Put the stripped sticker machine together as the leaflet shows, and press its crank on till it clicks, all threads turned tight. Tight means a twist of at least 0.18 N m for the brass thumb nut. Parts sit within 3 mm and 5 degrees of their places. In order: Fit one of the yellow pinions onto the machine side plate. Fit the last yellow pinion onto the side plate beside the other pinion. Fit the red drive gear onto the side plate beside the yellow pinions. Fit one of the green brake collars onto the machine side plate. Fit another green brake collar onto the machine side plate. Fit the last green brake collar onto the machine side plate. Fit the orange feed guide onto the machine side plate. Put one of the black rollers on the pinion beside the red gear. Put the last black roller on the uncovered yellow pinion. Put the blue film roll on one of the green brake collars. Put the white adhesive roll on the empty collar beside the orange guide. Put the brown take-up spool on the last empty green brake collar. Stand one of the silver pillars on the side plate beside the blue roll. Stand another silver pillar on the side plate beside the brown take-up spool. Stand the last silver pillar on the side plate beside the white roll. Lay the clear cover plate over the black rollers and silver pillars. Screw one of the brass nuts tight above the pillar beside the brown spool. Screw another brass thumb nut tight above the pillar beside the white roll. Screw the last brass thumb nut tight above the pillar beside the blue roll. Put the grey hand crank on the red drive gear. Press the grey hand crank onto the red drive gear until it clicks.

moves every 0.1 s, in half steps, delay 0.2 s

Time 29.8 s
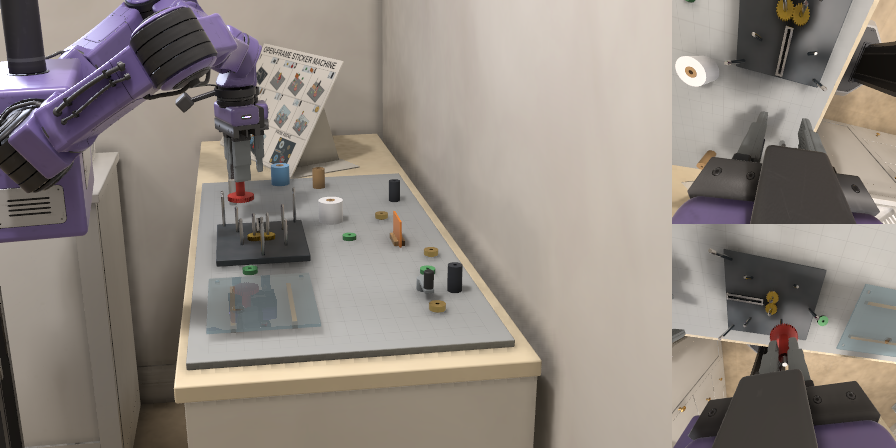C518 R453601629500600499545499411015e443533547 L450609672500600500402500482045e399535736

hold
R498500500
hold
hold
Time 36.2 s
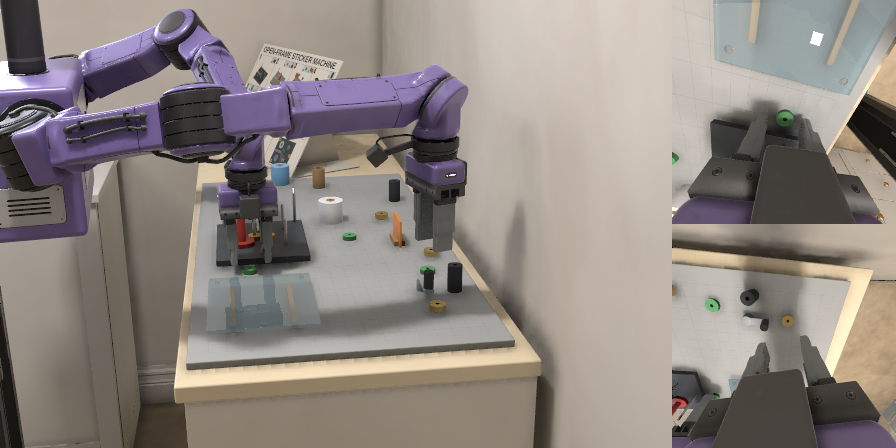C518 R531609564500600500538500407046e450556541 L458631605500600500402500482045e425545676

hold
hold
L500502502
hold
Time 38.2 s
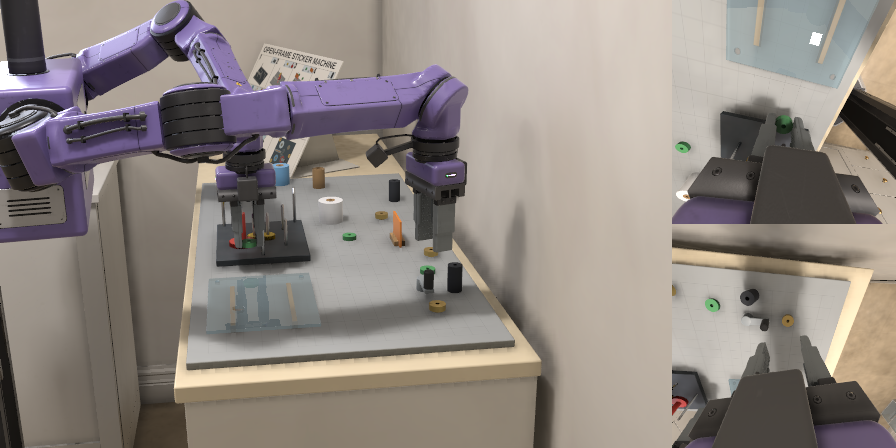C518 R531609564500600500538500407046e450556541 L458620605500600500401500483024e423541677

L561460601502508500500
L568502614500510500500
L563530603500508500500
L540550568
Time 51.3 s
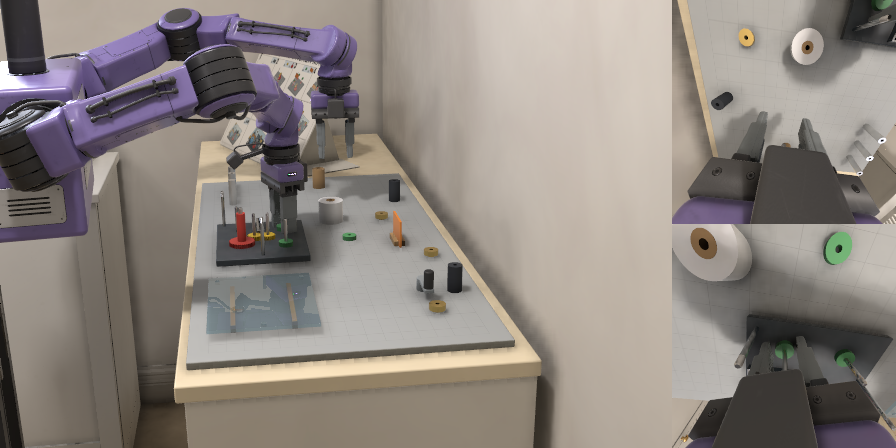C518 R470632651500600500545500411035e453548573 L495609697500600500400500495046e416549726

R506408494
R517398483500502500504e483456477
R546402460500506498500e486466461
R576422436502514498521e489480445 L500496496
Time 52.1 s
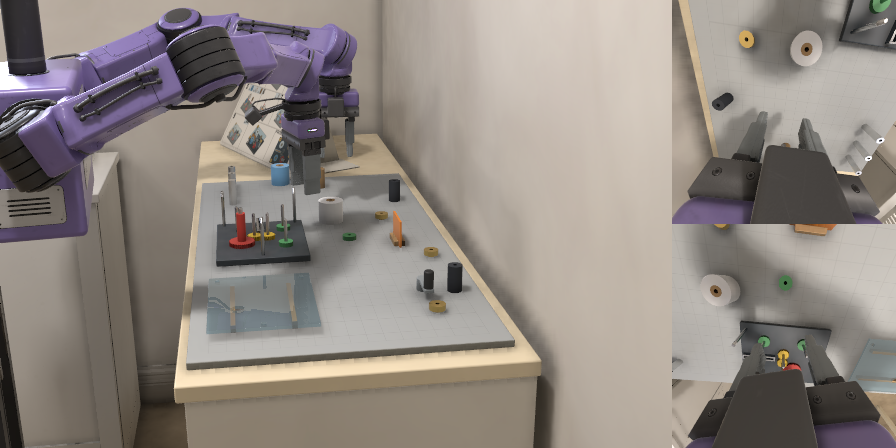C518 R483609640502600501538500407072e450541564 L495608696500600500400500495046e416548725

R626486391500522492500e502520464 L514522343
R628486389500522492500 L517530335
R626488391502522492500 L517540337
R620490396500520492500 L514552347
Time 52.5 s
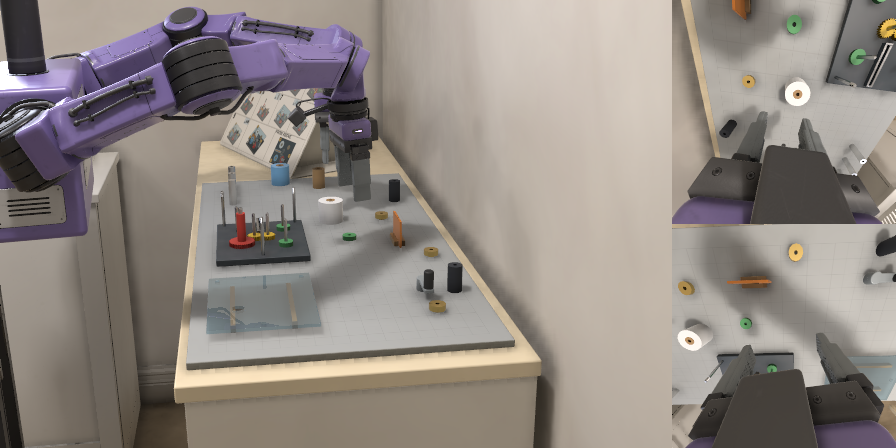C518 R503606623506600502527500404088e450543555 L497607678500600500400500495046e421547714

R592510421500516494500 L511574376
R561532449 L509592410e520560427
R529534478 L505596452e516558459
R512520493498502498500 L503582478e511548479
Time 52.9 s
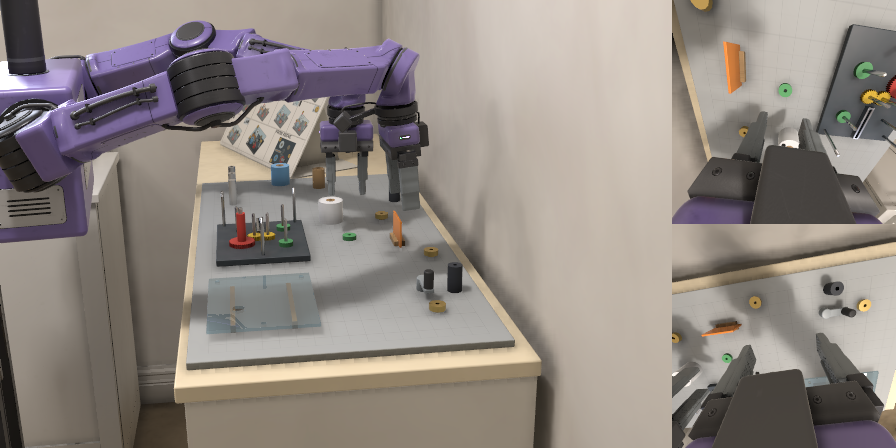C518 R525605604509600502514500401088e452547554 L500617649499600500400499495046e428552694

L500552496500500498500e506526494
L500524500
hold
hold
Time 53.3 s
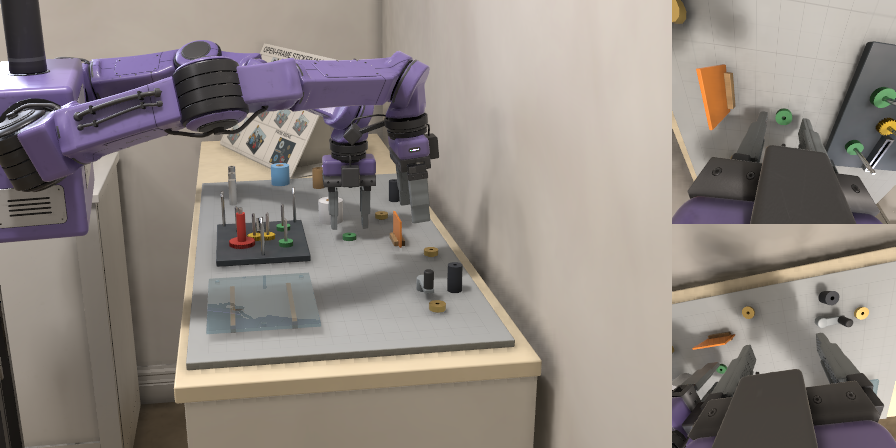C518 R527609603510599501513500401088e453549554 L500630645499600500400499495046e430561688

hold
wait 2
L500510500
L500522498
L500528498
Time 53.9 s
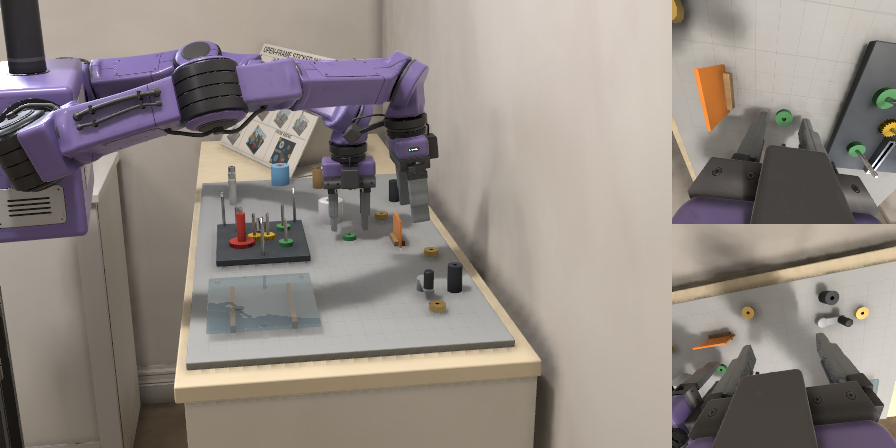C518 R527609603510599501513500401088e453549554 L500630645500600500400500495046e430561689

L500524500
L500514500
hold
hold
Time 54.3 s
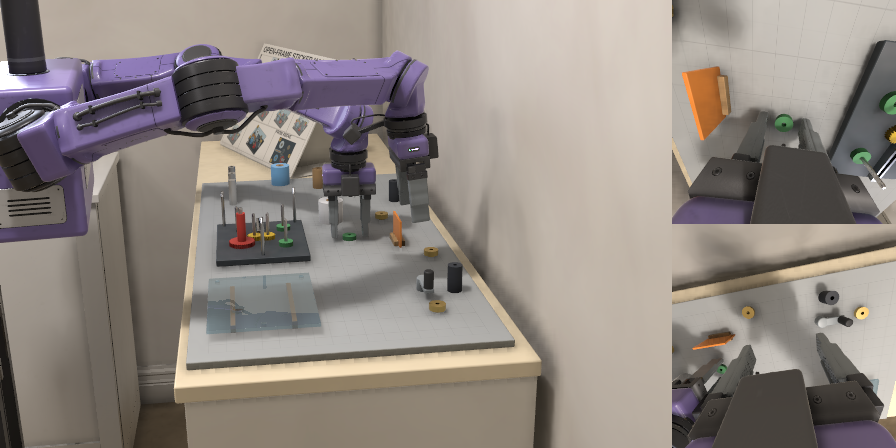C518 R527609603510599501513500401088e453549554 L500634645500600500400500495046e430563688

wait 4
L500500502500500500469
hold
hold
hold
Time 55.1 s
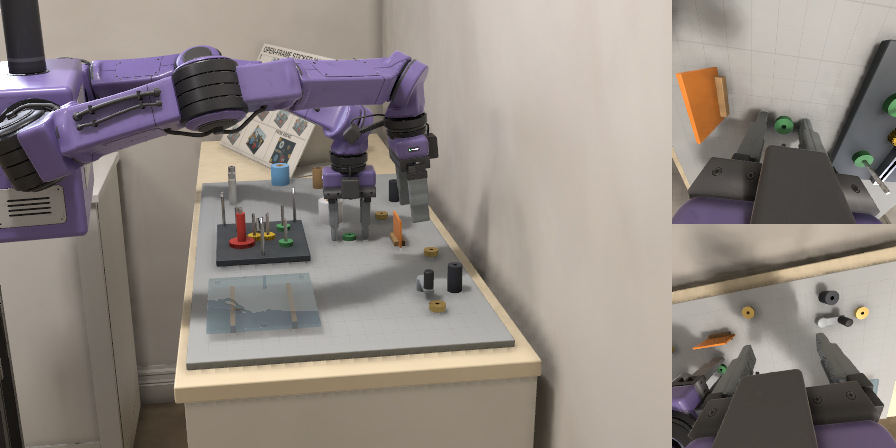C518 R527609603510599501513500401088e453549554 L500635645500600500400500495046e430564688

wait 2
L494470500
L486440499
L460410502500498500500
L426404504e476414571
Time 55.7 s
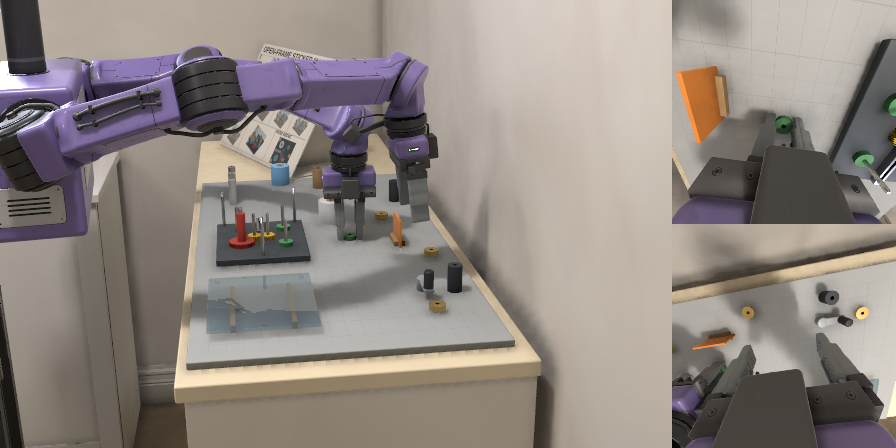C518 R527609603510599501513500401088e453549554 L500634645500600500400500495024e430563688

L383418508500496500500e461404596
L351438510500496502500e448408603
L331456513500494502500e439412595
L325464513500494504500e434420583
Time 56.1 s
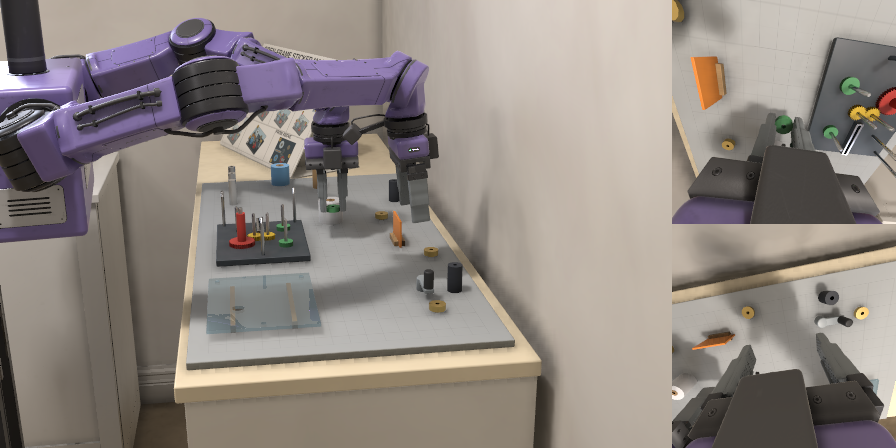C518 R527609602510599501513500401088e453549554 L490619645501600500400501494024e426549699

L333474511500494504500e436434569
L351486508e445450553
L396514506e468476532
L440536505500498502500e491498516
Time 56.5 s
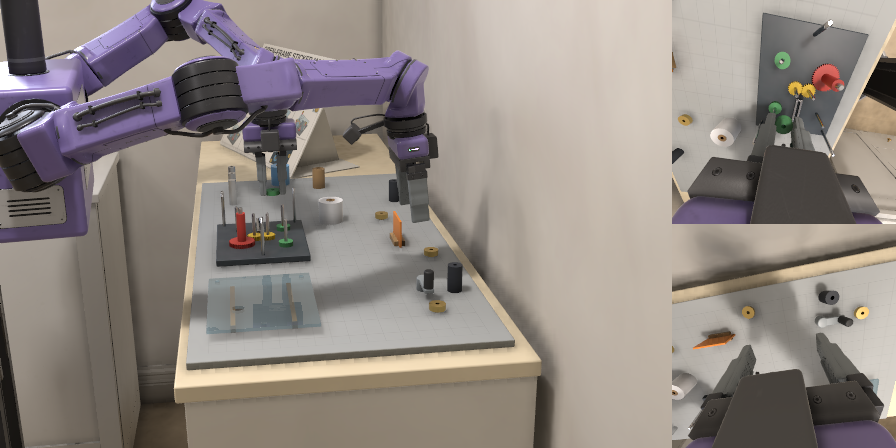C518 R527609603510599501513500401088e453549554 L462612647501600500400501490024e415535714

L476538503
hold
hold
hold
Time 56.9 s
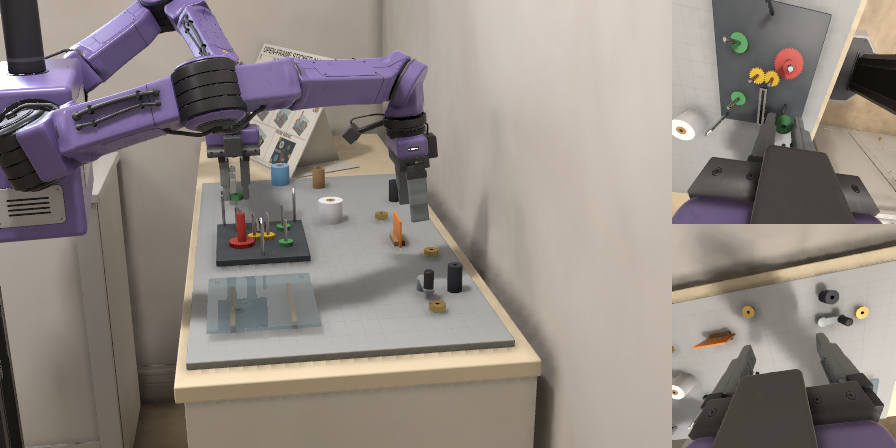C518 R527609603510599501513500401088e453549554 L448616648500600500401500489024e411532718

hold
hold
hold
hold
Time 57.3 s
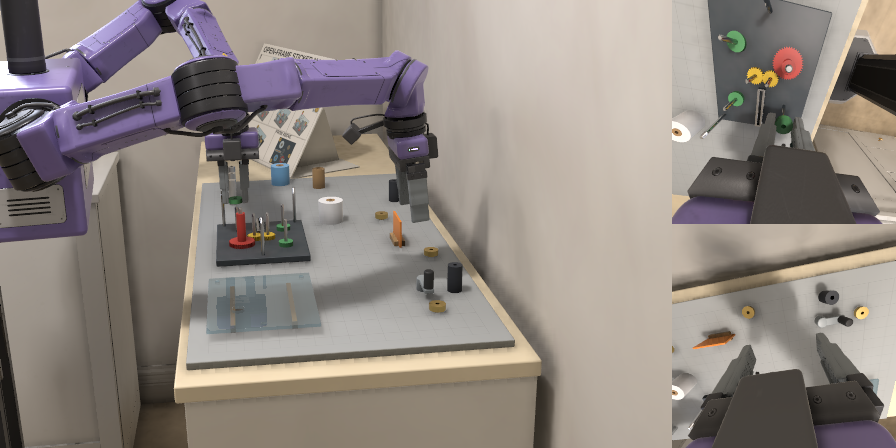C518 R527609603510599501513500401088e453549554 L448617648500600500401500489024e412533718

hold
L498504498
L498510498
L500516498
L500518500
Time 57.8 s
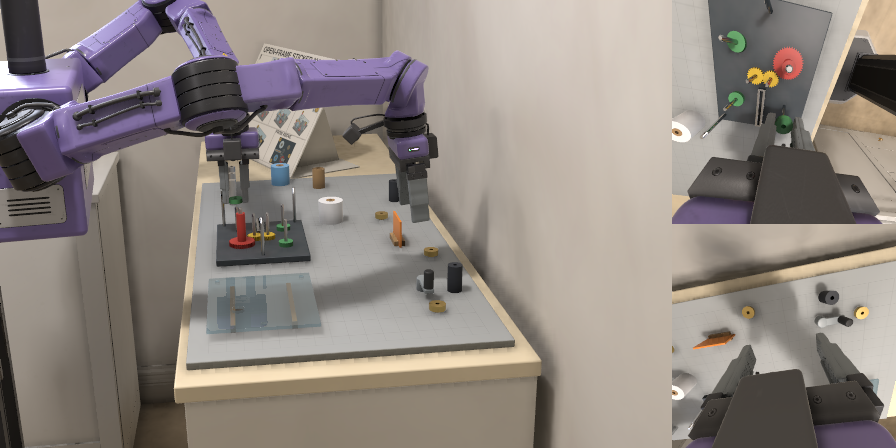C518 R527609603510599501513500401088e453549554 L448617648500600500401500489024e412533718

hold
hold
hold
hold
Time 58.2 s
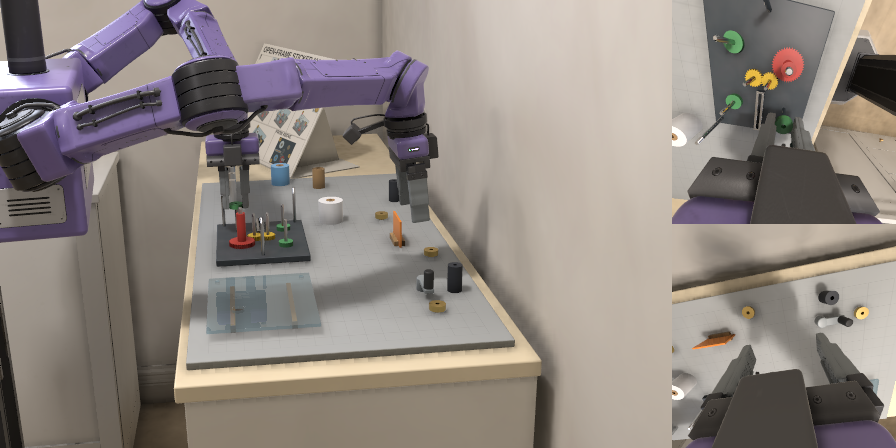C518 R527609602510599501513500401088e453549554 L448619648500600500401500489024e413533718

L500518500
L500538500
L498554500
L498556498e520530493
L498546498
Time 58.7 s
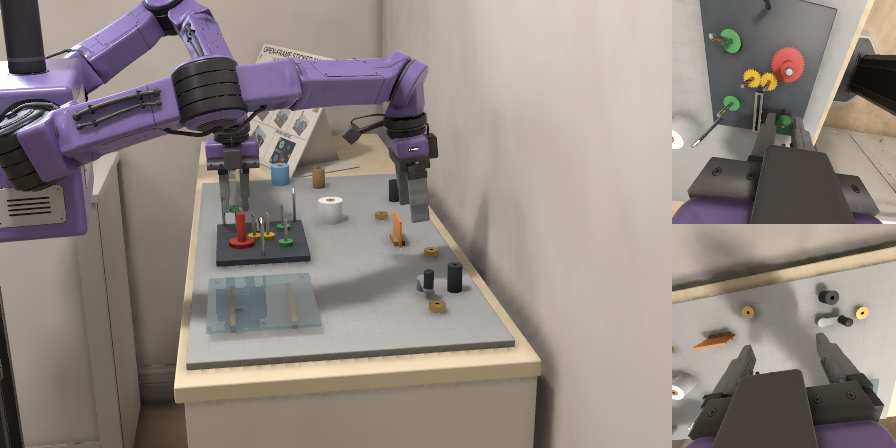C518 R527609603510599501513500401088e453549554 L448622648500600500401500488024e413534717

L498532498
L498516498
hold
hold
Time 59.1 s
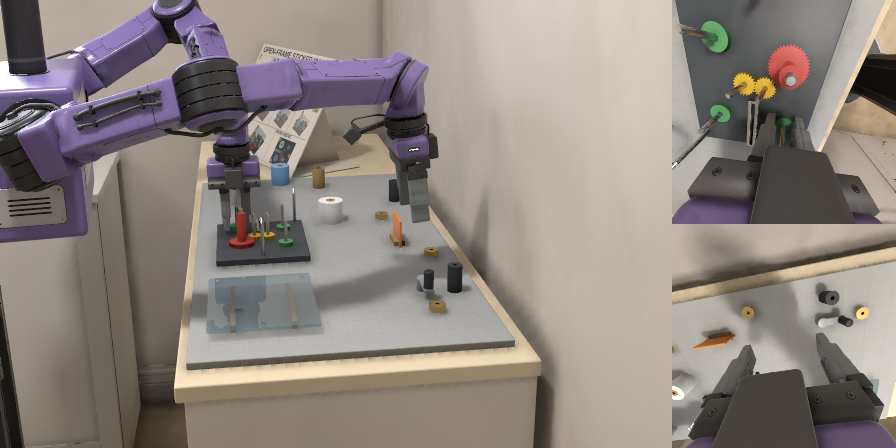C518 R527609603510599501513500401088e453549554 L448631648500600500401500489024e416538716

hold
L498500500500500502511
hold
hold
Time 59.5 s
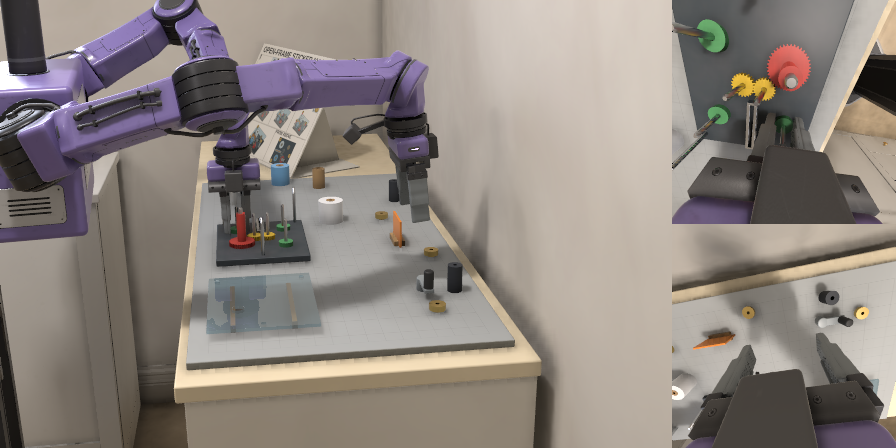C518 R527609603510599501513500401088e453549554 L448631648500600500401500489024e416539716

hold
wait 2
R497484522 L500472500
R495472550e504496534 L502442500
R489482600e508500567 L506408502
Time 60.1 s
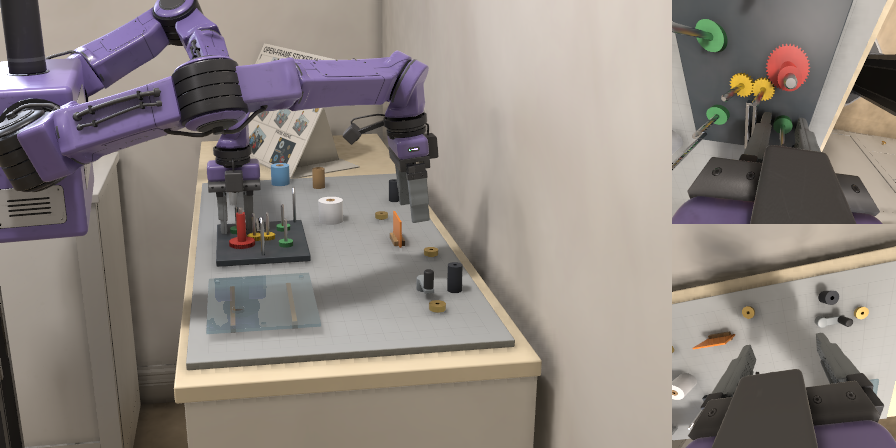C518 R527609603510599501513500401088e453549554 L447631648500600500401500489035e417539716

R485508639e513516599 L512394509500498500500
R481536663e511526625 L533400524496484498500
R483550661e503538630 L558418541494466498500
R487562624e499542602 L587454561490442497500
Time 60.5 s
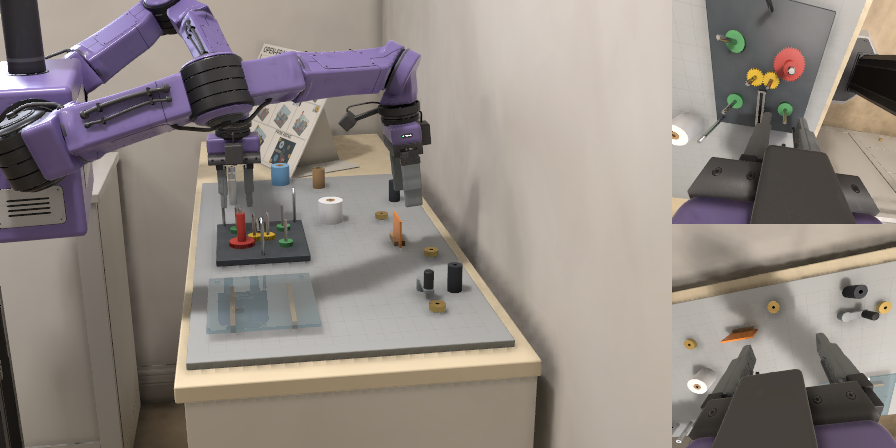C518 R525606616510599501513500401088e454550564 L448619648500600500401500488035e412533718

R492566578e499540564 L610486574488424497503
R498550532502500498500e501528522 L626512585486414495500
Re502514504 L635522589486412491500
L639526596489412487500
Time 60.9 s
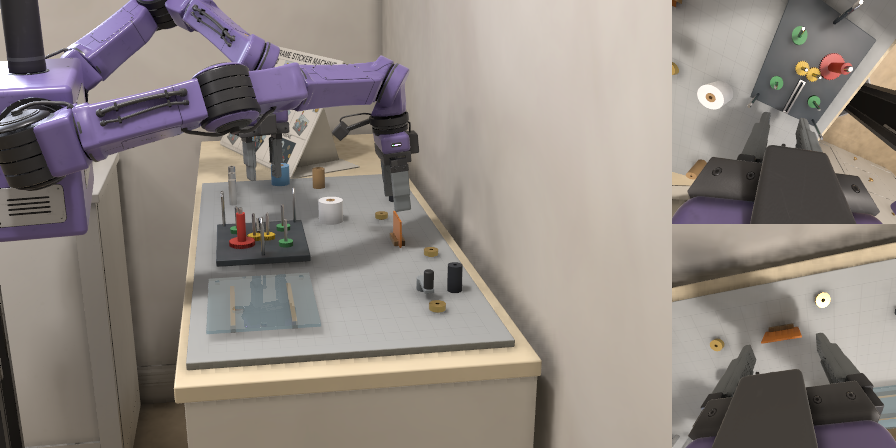C518 R523617639510600500513499401088e454556583 L463609659503600494411500455038e408531722

L641526598491412485504
L641528600493412486500e531532486
R500500500 L643528600493412484500e539538476
L643530602495410484500e544546466
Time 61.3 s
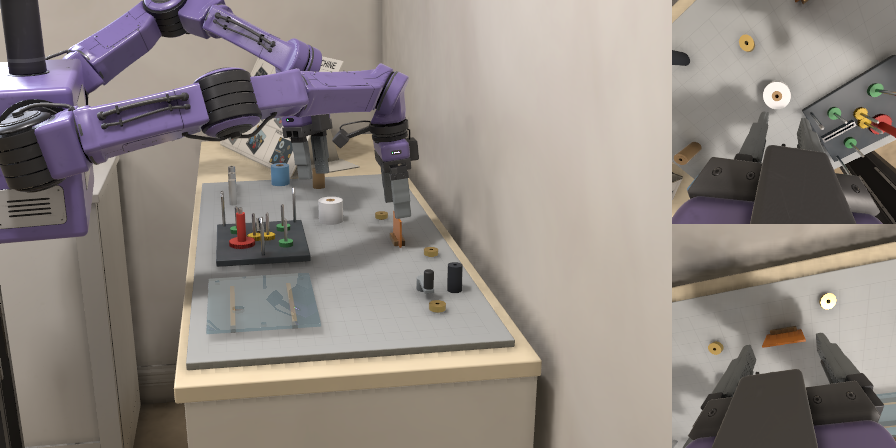C518 R523619640511599501513500401088e454558583 L487613675512599491445500417042e411535723

L641528602497412482500e551552451
L631526595501418482500e553562441
L616522584503426484500
L585516561503446488500
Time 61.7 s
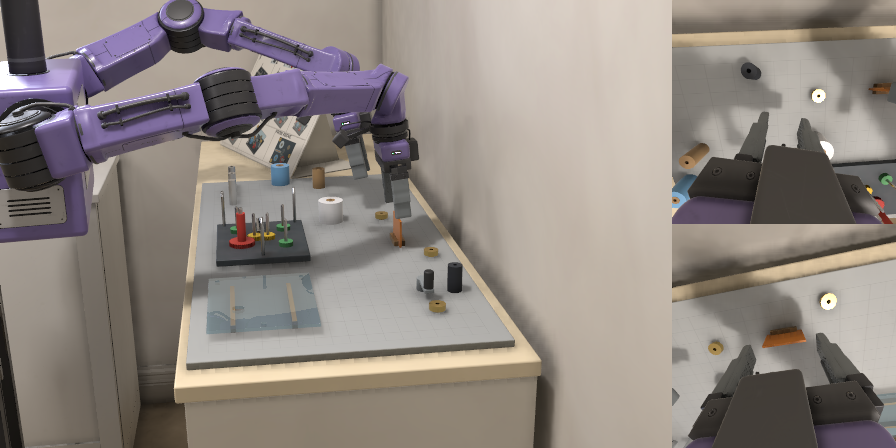C518 R523619640511599501513500401088e454558583 L511617693524597498494499400042e418543718

L554510537502466492500
L527506517502484494500
hold
hold
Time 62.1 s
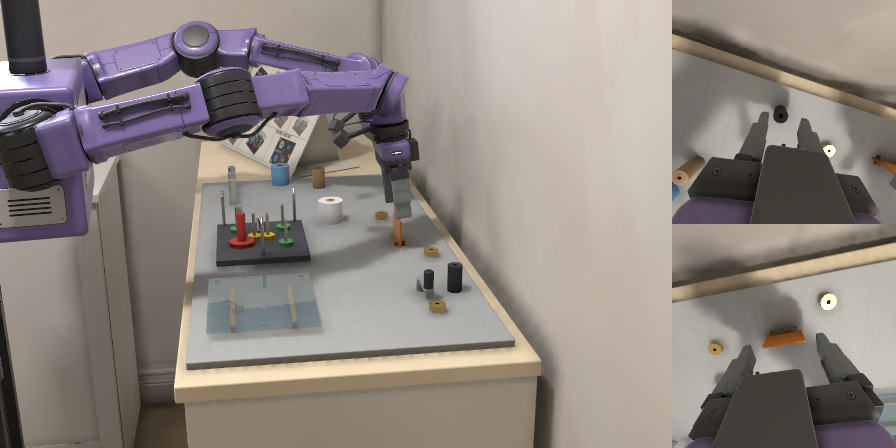C518 R523619640511599501513500401088e454558583 L525620703528596507525500403042e426554708

hold
hold
hold
hold
R500520502
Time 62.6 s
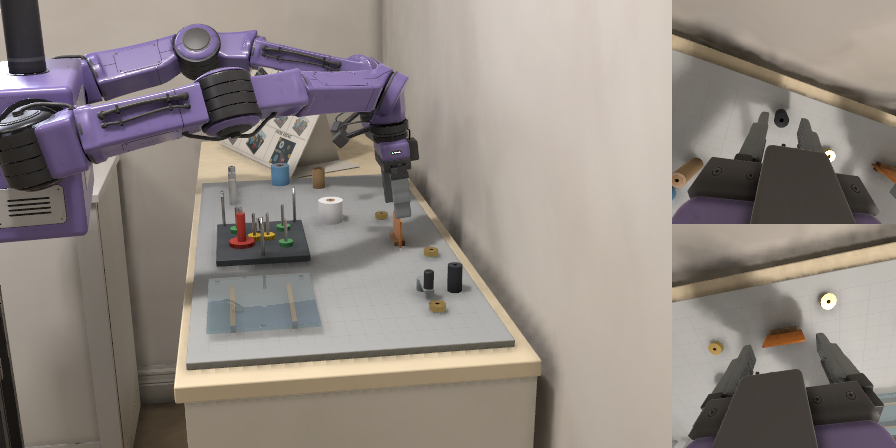C518 R523619640511599501513500401088e454558583 L525620704530595508526500404042e426556706

R500542502500502500500
R500554502
R502546500
R500526500
R500512500
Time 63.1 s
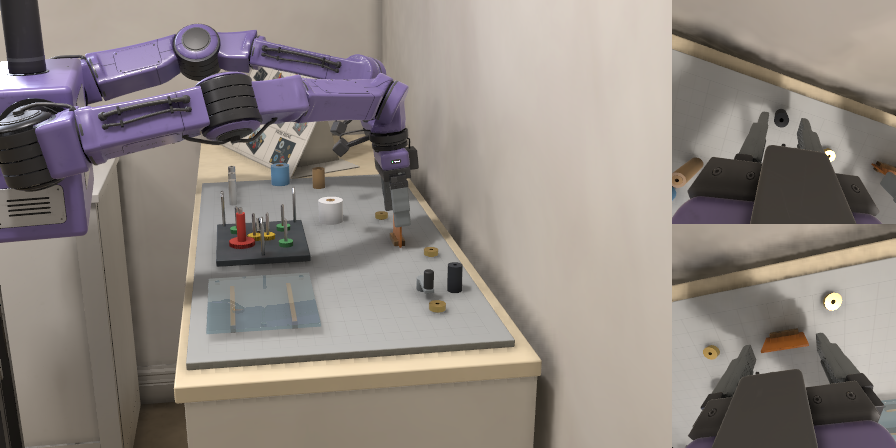C518 R523623640511599501512500401088e455560584 L525620704530595508526500403042e426555706

hold
hold
hold
hold
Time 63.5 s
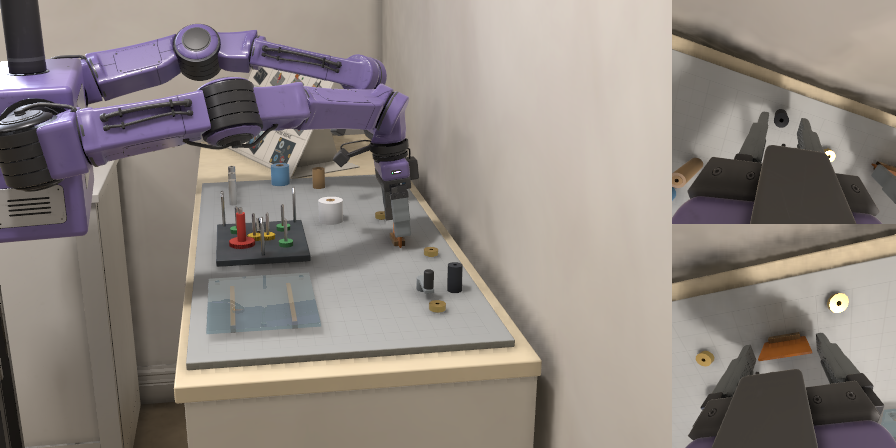C518 R523628640511599501512500401088e455562584 L525620704530595508526500403042e426555706

hold
R500498500500500500470
hold
hold
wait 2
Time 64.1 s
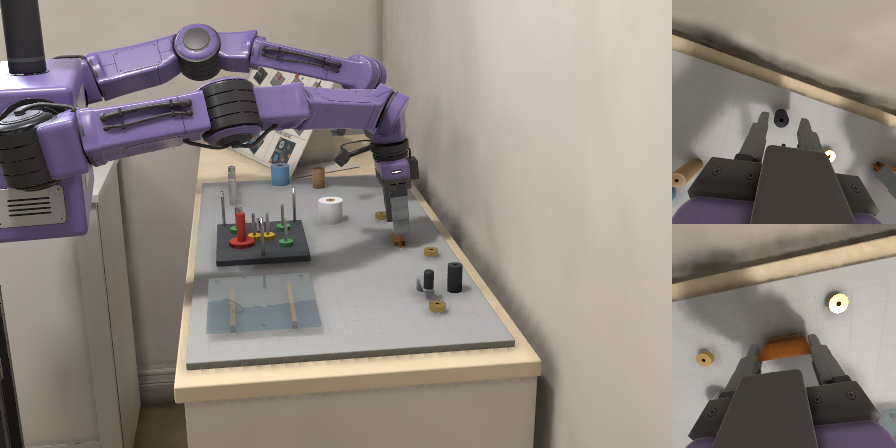C518 R523628640511599501512500401067e455562585 L525620704530595508526500403042e426555706

hold
R498472500
R492442500
R470416504500500498500
R439412511500500494500e491424447
R399430521499500490500e486416433
